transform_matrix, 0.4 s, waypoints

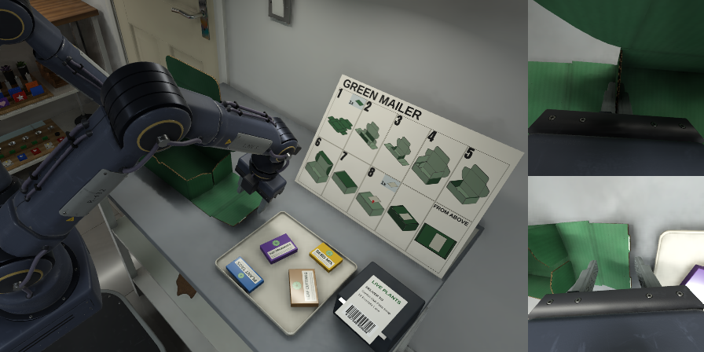R 520 -264 46, -2 31 -95, 4 -95 -31, 60. L 522 98 18, 52 2 -86, 4 -100 0, 2. Base. Camera 89 -736 711, 52 52 -68, 71 -70 1
right matrix: 0.999 0.041 -0.019 0.520 0.045 -0.950 0.308 -0.264 -0.006 -0.308 -0.951 0.046; gripper: 0.060
left matrix: 0.855 0.042 0.516 0.522 0.036 -0.999 0.022 0.098 0.517 0.000 -0.856 0.018; gripper: 0.002
base: 0.000 0.000 0.000

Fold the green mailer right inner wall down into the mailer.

right matrix: 0.994 0.037 0.106 0.519 -0.015 -0.890 0.455 -0.246 0.111 -0.454 -0.884 0.037
left matrix: 0.855 0.052 0.517 0.524 0.045 -0.999 0.026 0.098 0.517 0.001 -0.856 0.008; gripper: 0.000
